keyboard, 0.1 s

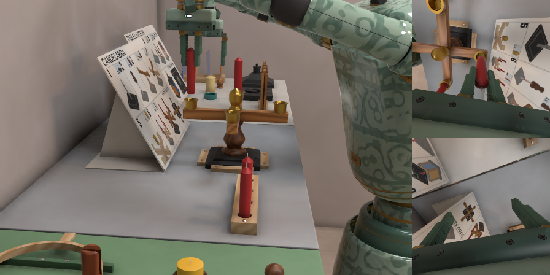R -6 231 1546, 0 100 0, 98 0 -20, 110. L -34 185 1230, 0 100 0, -97 0 23, 20. Base. Camera 432, 0 29 96, 100 -1 0

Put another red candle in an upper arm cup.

L> f6 s1 x20
